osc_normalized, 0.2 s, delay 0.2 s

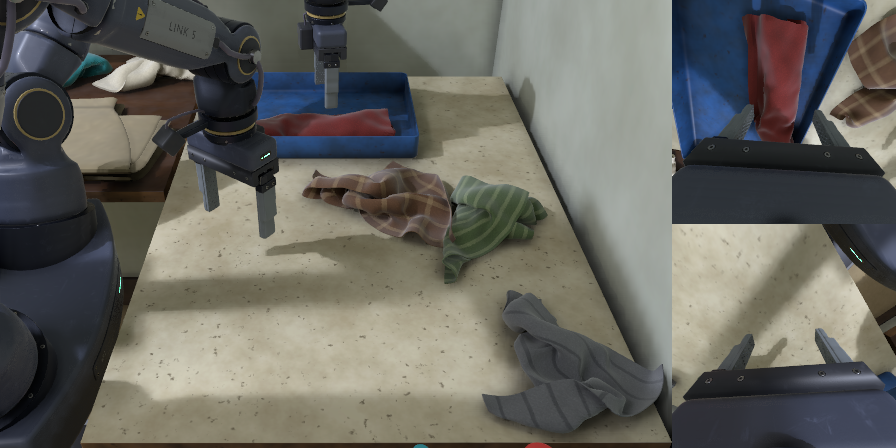R 356 33 92, 0 0 -100, -72 69 0, 88. L 505 376 102, -1 0 -100, 8 -100 0, 86. Base. Camera 398 -712 611, 9 80 -59, 99 -11 0

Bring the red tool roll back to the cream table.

[0.021, 0.187, -0.015, 0.013, -0.008, -0.201, -0.61, 0.072, 0.013, -0.025, -0.002, -0.004, -0.011, -0.55, 0.000, 0.000, 0.000]
